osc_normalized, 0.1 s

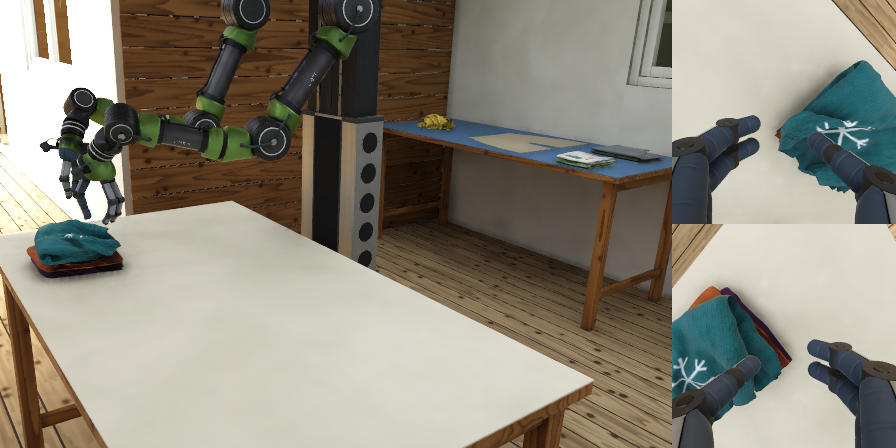R 612 -280 166, 5 0 -100, -67 -74 -3, 43, tips 0 -31 145, 12 30 147, -12 30 147. L 652 -19 165, 5 0 -100, 47 -88 3, 44, tips 0 31 145, 12 -30 147, -12 -30 146. Base. Camera 1214 1415 609, -65 -70 -30, -74 67 3

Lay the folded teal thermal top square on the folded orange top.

[0.029, -0.005, 0.025, -0.009, -0.003, -0.041, 0.30, 0.000, 0.000, 0.000, 0.000, 0.000, 0.000, 0.000, 0.000, 0.000, 0.020, -0.011, 0.023, -0.005, -0.013, 0.025, 0.31, 0.000, 0.000, 0.000, 0.000, 0.000, 0.000, 0.000, 0.000, 0.000, 0.000, 0.000, 0.000]
